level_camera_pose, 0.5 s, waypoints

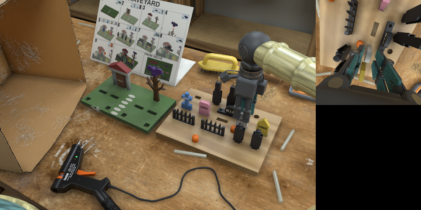R 240 698 753, 0 100 0, 51 0 86, 29. Base. Camera 782, -3 66 75, 100 4 0
R560675438500600500551500586029 B500500500

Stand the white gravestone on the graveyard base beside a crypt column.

R560679438500600500551500586029
